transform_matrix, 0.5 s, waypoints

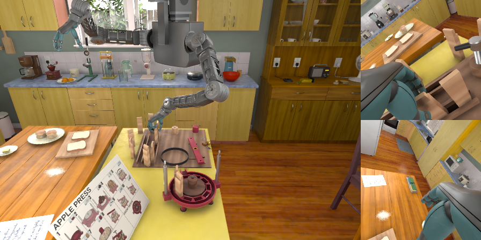R 602 -198 1525, 0 0 -100, 100 0 0, 96, tips 15 -12 123, 21 106 124, 4 106 125, -13 107 122. L 251 49 981, -1 1 -100, -65 76 1, 31, tips 15 -24 124, 24 -70 125, 7 -69 125, -10 -41 66. Base. Camera 1124 1054 1692, -67 -60 -44, -67 74 0
right matrix: -0.001 1.000 0.000 0.602 1.000 0.001 0.000 -0.198 0.000 0.000 -1.000 1.525; gripper: 0.096; thumb: 0.015 -0.012 0.123; index: 0.021 0.106 0.124; middle: 0.004 0.106 0.125; ring: -0.013 0.107 0.122
left matrix: -0.756 -0.655 -0.006 0.251 -0.655 0.756 0.007 0.049 0.000 0.009 -1.000 0.981; gripper: 0.031; thumb: 0.015 -0.024 0.124; index: 0.024 -0.070 0.125; middle: 0.007 -0.069 0.125; ring: -0.010 -0.041 0.066
base: 0.000 0.000 0.000

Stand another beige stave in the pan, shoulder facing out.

left matrix: -0.756 -0.654 -0.006 0.252 -0.654 0.756 0.006 0.049 0.000 0.008 -1.000 0.980; gripper: 0.021; thumb: 0.015 -0.030 0.124; index: 0.024 -0.066 0.125; middle: 0.007 -0.064 0.125
